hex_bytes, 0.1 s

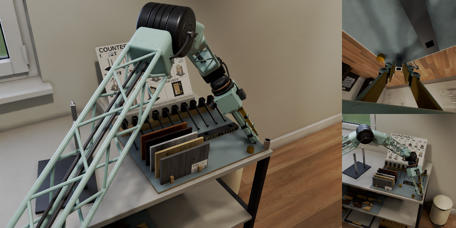R 361 761 1082, 58 81 -12, 21 0 98, 30. Base. Camera 809, 1 53 85, 100 -2 0

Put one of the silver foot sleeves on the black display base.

800800800800800800F22800800800
